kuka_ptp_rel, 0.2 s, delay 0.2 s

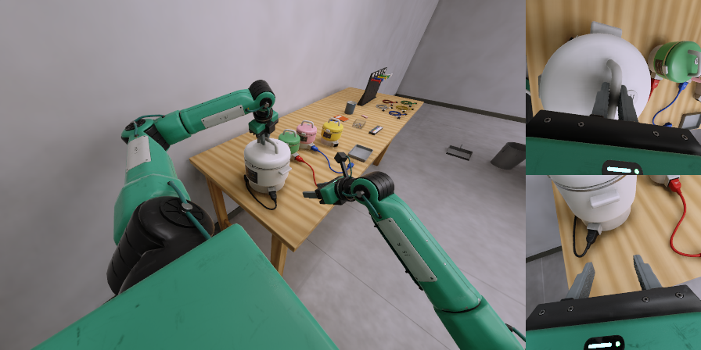R joints 59 -5 -64 88 -119 65 -8, 510 298 946, 5 74 -67, 100 -6 1, 60. L joints 49 84 -36 109 -107 95 116, 513 573 1019, 25 22 -94, 96 7 27, 14. Torso joints 589. Camera 107 70 1388, 47 59 -66, 79 -62 0

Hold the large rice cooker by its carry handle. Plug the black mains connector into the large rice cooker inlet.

L: PTP_REL {A1 -1.09, A2 2.63, A3 -0.61, A4 -1.76, A5 3.17, A6 -4.17, A7 -9.80}
L: GRIP(0.3)
